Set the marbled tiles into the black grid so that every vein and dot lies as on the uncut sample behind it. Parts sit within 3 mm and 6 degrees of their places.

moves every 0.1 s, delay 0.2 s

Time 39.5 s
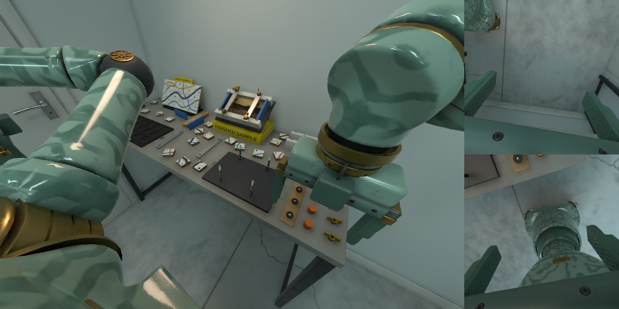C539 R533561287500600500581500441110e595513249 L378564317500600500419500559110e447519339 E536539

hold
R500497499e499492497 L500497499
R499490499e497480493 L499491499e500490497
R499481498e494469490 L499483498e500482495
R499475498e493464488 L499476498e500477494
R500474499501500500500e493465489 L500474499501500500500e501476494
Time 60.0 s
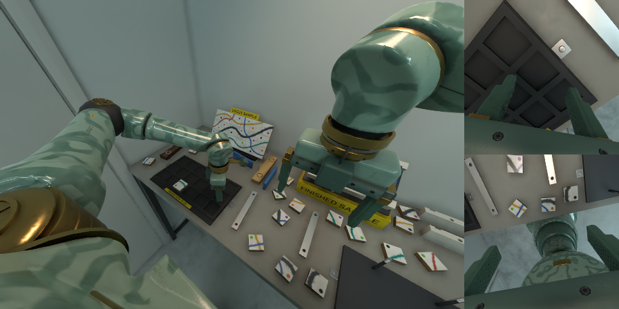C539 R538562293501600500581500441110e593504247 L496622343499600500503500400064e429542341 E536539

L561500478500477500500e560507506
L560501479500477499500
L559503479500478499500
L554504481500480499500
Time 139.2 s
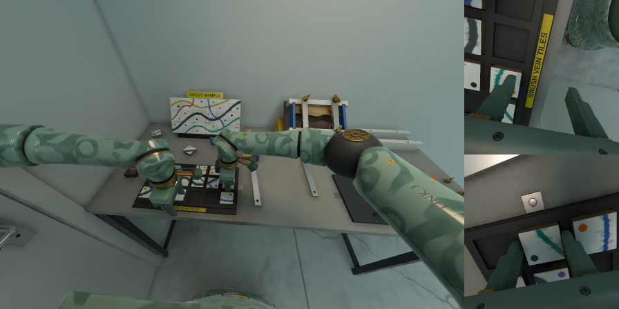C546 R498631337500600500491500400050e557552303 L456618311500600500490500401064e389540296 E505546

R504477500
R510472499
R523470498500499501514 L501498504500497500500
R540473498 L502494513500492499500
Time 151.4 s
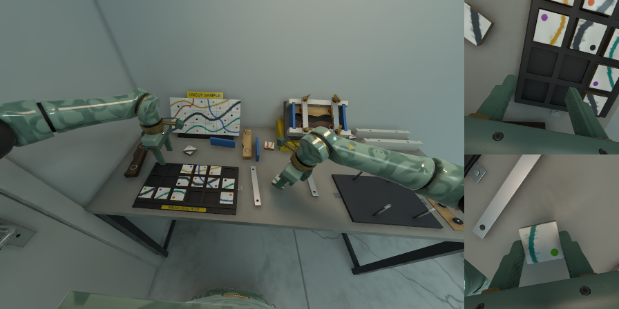C546 R543620332481597515561500580045e611559281 L436610357500600499491499400064e394538301 E505546

R440500489500487500500
R440499491500487500500
R440500492500487501500
R440500494500487501500
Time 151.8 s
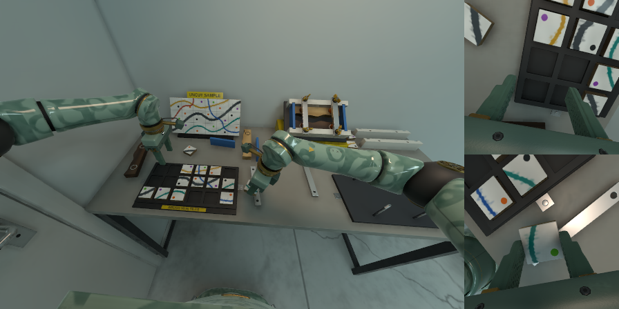C546 R512620326478597510541500591045e588562295 L436610357500600499491499400064e394537301 E505546

R440501496500487500500
R441502497501488500500
R446504499501489501500
R455505500500491501500
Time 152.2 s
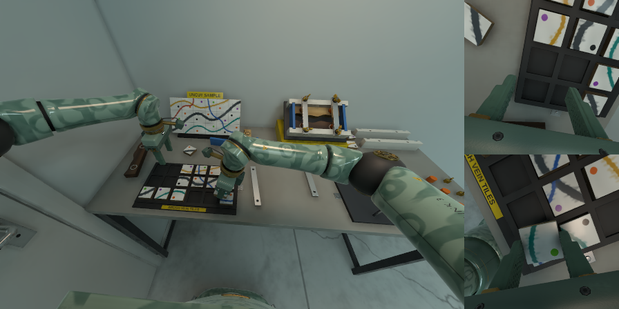C546 R489620324477597505524501597045e570563300 L436610357500600500491500400064e394537301 E505546

R468506501500494501500
R481506501501496501500
R492504501
hold
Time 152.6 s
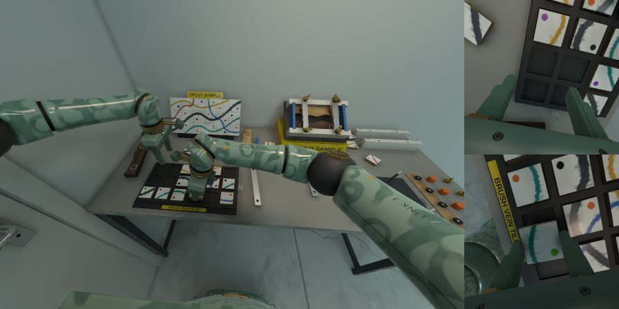C546 R468623325477597502510501600045e548563299 L436610357500600500491500400064e394537301 E505546

hold
hold
R500505499
R500510499500499500500
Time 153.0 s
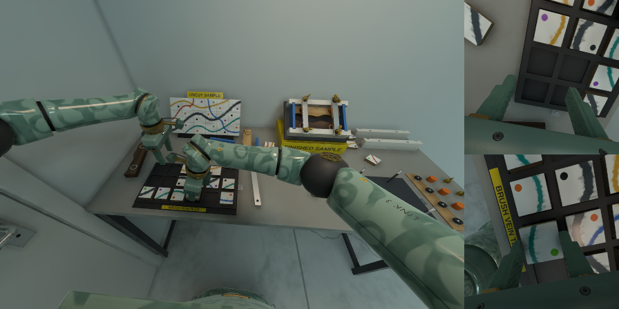C546 R467624325476597502509500600045e548564299 L436610357500600500491500400064e394537301 E505546

R500512499
R500511500
R500508500
R500504499500500500510
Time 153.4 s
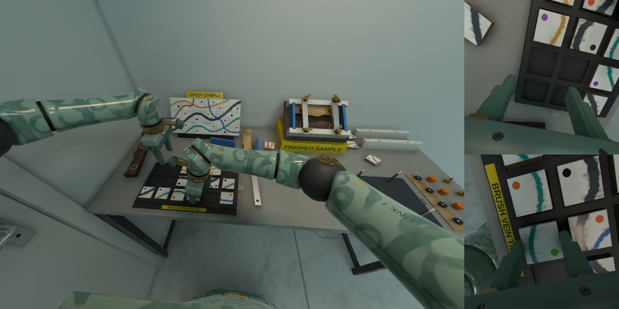C546 R467629325476597502508500600045e547566298 L436610357500600500491500400064e394537301 E505546

R501501499500500500505
R501499500
R500491500
R501482498
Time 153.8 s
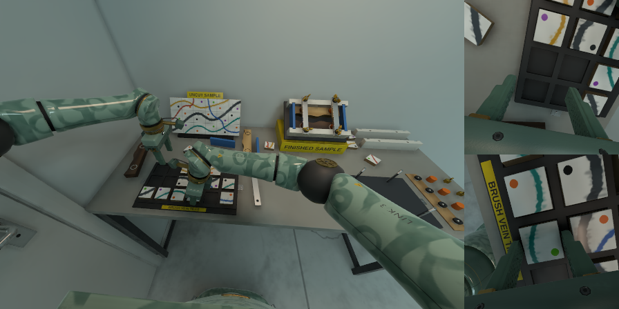C546 R467630325476597502508500600050e547567298 L436610357500600500491500400064e394537301 E505546

R507482492500497497500
R514487486500493494514
R520492479500490491500
R524496474500488489500
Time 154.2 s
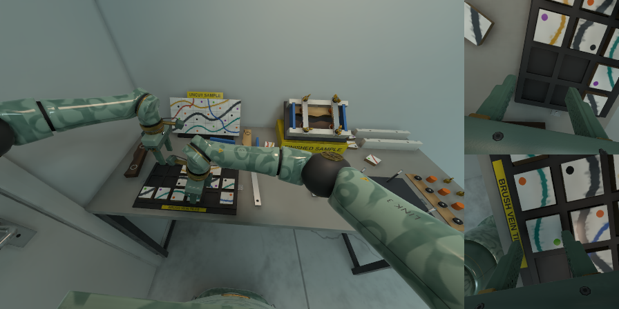C546 R470623322480598501503500600055e549562300 L436610357500600500491500400064e394537301 E505546

R524498475501488489500
R521499478501489490500
R516500483500492492500
R510501489500495495500
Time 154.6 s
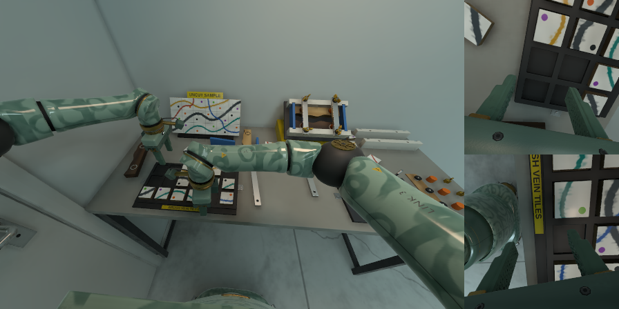C546 R479622311495600500486499599064e553556302 L436610357500600500491500400064e394537301 E505546

R505501494
hold
hold
hold
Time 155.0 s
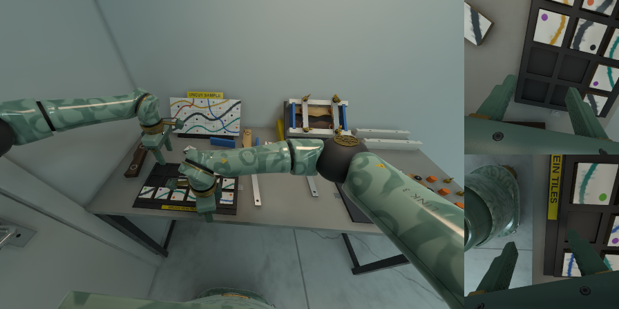C546 R482622308500600500481500598064e553555302 L436610357500600500491500400064e394537301 E505546

hold
hold
hold
R499500499
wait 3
B501501496
B504504485
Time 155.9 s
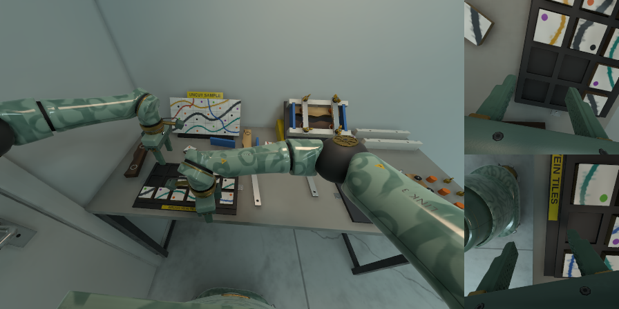C546 R482623308500600500481500598064e553555302 L436610357500600500491500400064e394537301 E505546

B508508469
B512512454
B515515443
B517516436
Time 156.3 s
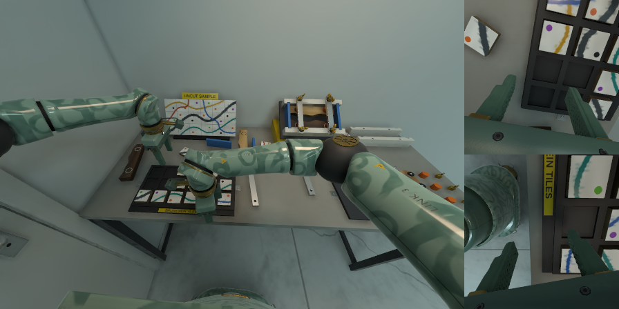C546 R482622308500600500481500598064e554555302 L436610357500600500491500400064e395538304 E505546

B518517433
R501499500 B517516435
B515515442
B512512453
